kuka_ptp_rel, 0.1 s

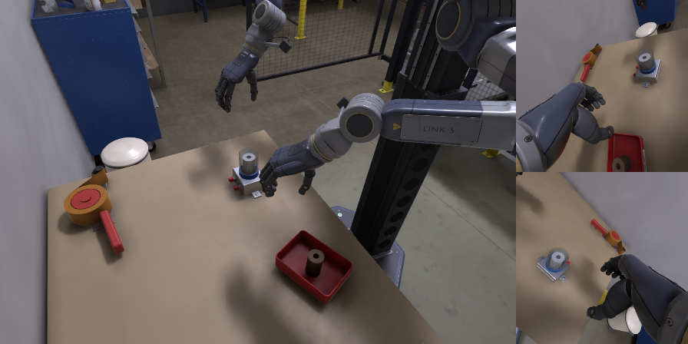R joints 51 99 -121 122 37 -44 81, 421 -146 988, 0 0 -100, 95 32 0, 80, tips 15 -1 124, 21 94 126, 4 94 125, -13 94 121, -28 93 108. L joints 77 78 -109 116 63 -42 13, 420 208 974, 0 -1 -100, -83 56 -1, 47, tips 15 -16 124, 21 -78 125, 4 -78 125, -12 -79 122, -28 -81 109. Torso joints 668. Base. Camera 648 656 1471, -25 -70 -67, -94 33 1

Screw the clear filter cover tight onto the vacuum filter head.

R: PTP_REL {A1 1.12, A2 -1.99, A3 1.39, A4 0.05, A5 0.47, A6 -1.41, A7 -2.51}
R: GRIP(79.7)
L: PTP_REL {A1 0.03, A2 0.03, A3 0.02, A4 0.05, A5 0.01, A6 -0.01, A7 0.02}
L: GRIP(47.1)
